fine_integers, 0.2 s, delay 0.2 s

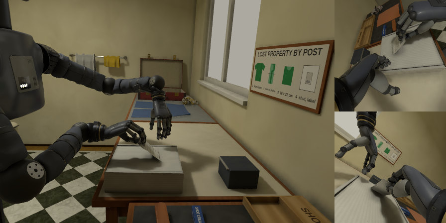R 508 20 141, 80 1 -60, 60 0 80, 0, tips 16 42 123, 21 52 125, 3 53 125, -12 53 120, -28 50 110. L 559 154 133, -14 7 -99, -40 91 12, 78, tips 15 0 124, 21 -94 126, 4 -93 125, -12 -94 121, -27 -93 108. Base. Camera 556 -754 442, 5 97 -23, 100 -4 5
50844,1998,14101,16591,16719,8459,0,1553,4207,12300,2129,5228,12462,342,5329,12488,-1197,5332,12035,-2782,5023,10962,55897,15355,13292,6292,-29447,-1439,7845,1499,-2,12430,2086,-9357,12574,413,-9336,12539,-1230,-9412,12121,-2736,-9346,10763,0,0,0

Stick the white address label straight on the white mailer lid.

50059,2016,12877,16460,16604,8570,0,1646,5340,11876,2020,4173,11986,390,4869,12270,-1199,5336,12033,-2772,5019,10962,55622,14260,13128,4734,-29828,-1798,7865,1481,-7,12432,2087,-9375,12572,416,-9340,12535,-1223,-9321,12203,-2756,-9452,10678,3,0,5
